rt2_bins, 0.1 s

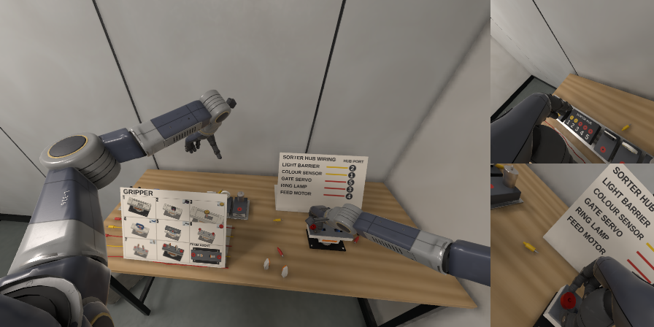R 600 -161 101, 0 0 -100, 95 31 0, 16, tips 15 25 124, 15 69 125, 7 44 65, -10 41 58, -22 41 52. L 636 285 384, 13 -8 -99, -36 -93 3, 96, tips 15 12 123, 21 -106 124, 4 -106 125, -13 -107 122, -28 -104 102. Base. Camera 120 19 756, 77 18 -61, 22 -98 0

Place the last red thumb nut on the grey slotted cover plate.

0 127 132 127 128 128 128 208 128 128 128 128 128 128 128 127 129 128 128 128 129 126 129 128 128 128 128 128 128 0 128 128 128 128 128 128 128 128 128 128 128 128 128 128 128 128 128 128
